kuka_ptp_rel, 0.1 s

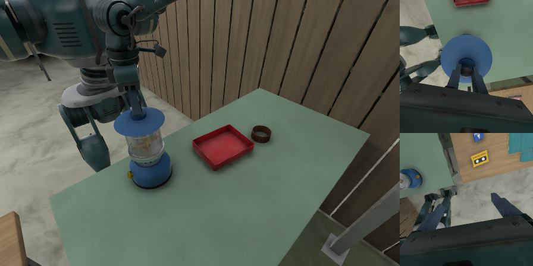R joints 154 -12 118 104 30 75 114, 322 -446 453, 0 0 -100, 0 -100 0, 110. L joints 112 11 -108 97 111 -75 144, 408 -15 286, 0 0 -100, 90 -44 0, 25. Torso joints 436. Base. Camera 858 -179 570, -58 50 -65, 65 76 0

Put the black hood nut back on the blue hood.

L: PTP_REL {A1 -0.12, A2 -0.01, A3 -0.06, A4 -0.04, A5 -0.09, A6 0.07, A7 -0.02}
L: GRIP(18.6)
